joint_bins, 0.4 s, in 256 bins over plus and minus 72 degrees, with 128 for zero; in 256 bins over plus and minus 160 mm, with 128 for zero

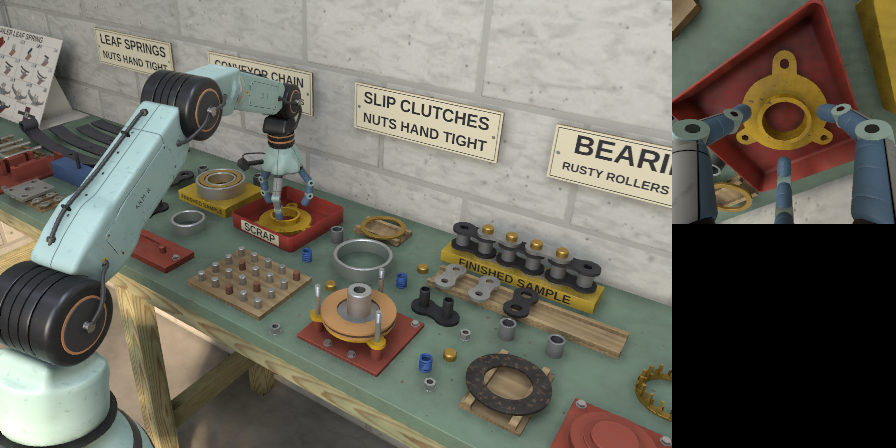R joints -13 43 57 -3 69 -12, 608 144 53, 0 0 -100, 89 45 0, 83, tips 0 -49 147, 43 25 147, -43 25 146. Torso joints 160. Base. Camera -337 -685 707, 71 51 -49, 59 -81 0

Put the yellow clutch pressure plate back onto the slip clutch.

128 129 128 128 127 128 150 128 128 128 128 128 128 128 128 128 128 128 128 128
